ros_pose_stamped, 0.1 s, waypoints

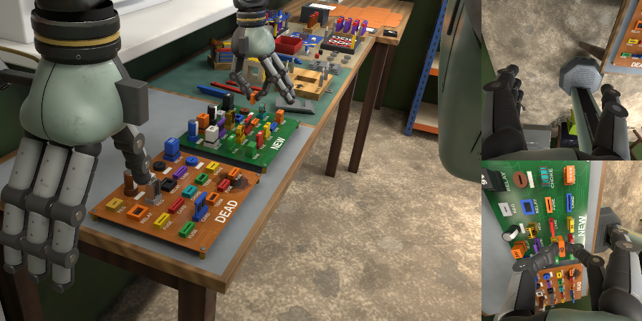R 452 -346 102, -14 1 -99, -99 3 14, 0, tips 0 -10 144, 23 78 145, 0 7 146, -23 89 140. L 399 269 216, 0 0 -100, 0 -100 0, 126, tips 0 76 145, 23 -74 147, 0 -74 147, -23 -74 147. Base. Camera 179 535 471, 27 -82 -51, -93 -36 8
right_pose: {position: {x: 0.4521, y: -0.3459, z: 0.1019}, orientation: {x: 0.695, y: -0.715, z: -0.053, w: 0.047}}
right_gripper: {position: 0.0000}
right_thumb: {thumb_x: 0.0000, thumb_y: -0.0100, thumb_z: 0.1436}
right_index: {index_x: 0.0230, index_y: 0.0781, index_z: 0.1453}
right_middle: {middle_x: 0.0000, middle_y: 0.0072, middle_z: 0.1459}
right_ring: {ring_x: -0.0230, ring_y: 0.0886, ring_z: 0.1403}
left_pose: {position: {x: 0.3988, y: 0.2690, z: 0.2161}, orientation: {x: 1.000, y: 0.000, z: -0.001, w: 0.000}}
left_gripper: {position: 0.1261}
left_thumb: {thumb_x: 0.0000, thumb_y: 0.0757, thumb_z: 0.1449}
left_index: {index_x: 0.0230, index_y: -0.0740, index_z: 0.1466}
left_middle: {middle_x: 0.0000, middle_y: -0.0740, middle_z: 0.1466}
left_ring: {ring_x: -0.0230, ring_y: -0.0740, ring_z: 0.1466}
base: {forward: 0.0000, left: 0.0000, turn_left: 0.000}

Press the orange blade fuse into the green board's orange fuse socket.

right_pose: {position: {x: 0.4646, y: -0.3931, z: 0.0744}, orientation: {x: 0.696, y: -0.717, z: -0.028, w: 0.027}}
right_gripper: {position: 0.0002}
right_thumb: {thumb_x: 0.0000, thumb_y: 0.0210, thumb_z: 0.1229}
right_index: {index_x: 0.0230, index_y: 0.0780, index_z: 0.1454}
right_middle: {middle_x: 0.0000, middle_y: -0.0370, middle_z: 0.1086}
right_ring: {ring_x: -0.0230, ring_y: 0.0885, ring_z: 0.1402}
left_pose: {position: {x: 0.3993, y: 0.2697, z: 0.2163}, orientation: {x: 1.000, y: 0.000, z: -0.001, w: 0.000}}
base: {forward: -0.0003, left: -0.0002, turn_left: 0.000}
